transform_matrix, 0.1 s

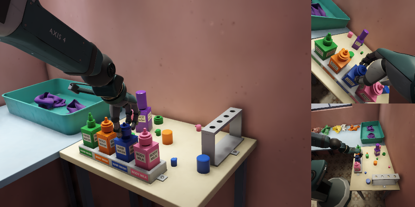R 510 155 920, -1 9 -100, 99 17 1, 38, tips 15 21 125, 24 74 126, 7 74 125. Base. Camera 7 -395 1269, 71 61 -35, 63 -78 -7
matrix: -0.169 0.986 -0.008 0.510 0.981 0.169 0.091 0.155 0.091 0.008 -0.996 0.920; gripper: 0.038; thumb: 0.015 0.021 0.125; index: 0.024 0.074 0.126; middle: 0.007 0.074 0.125
base: 0.000 0.000 0.000

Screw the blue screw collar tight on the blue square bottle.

matrix: -0.537 0.835 0.119 0.508 0.820 0.550 -0.158 0.156 -0.197 0.013 -0.980 0.920; gripper: 0.039; middle: 0.007 0.073 0.125
